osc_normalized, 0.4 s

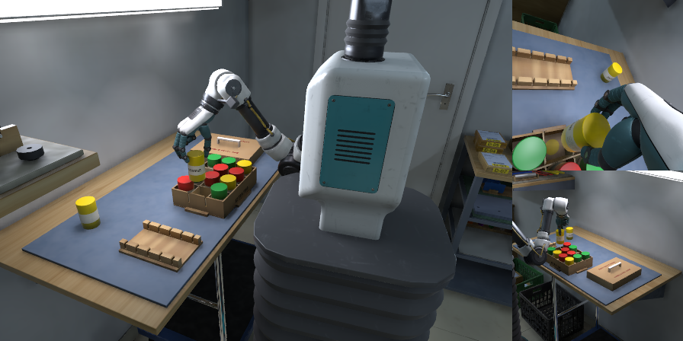R 413 -214 187, 0 -1 -100, 72 70 0, 43, tips 15 17 124, 24 74 125, 6 74 125, -11 43 55, -22 42 51. Base. Camera -1 590 603, 24 -85 -46, -96 -28 1

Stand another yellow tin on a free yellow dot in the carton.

[-0.050, -0.009, -0.009, -0.005, -0.008, 0.014, 0.42, 0.000, 0.000, 0.000, 0.000, 0.000, 0.000, 0.000, 0.000, 0.000, 0.000, 0.000, 0.000, 0.000, 0.000, 0.000, 0.000, 0.000, 0.000]
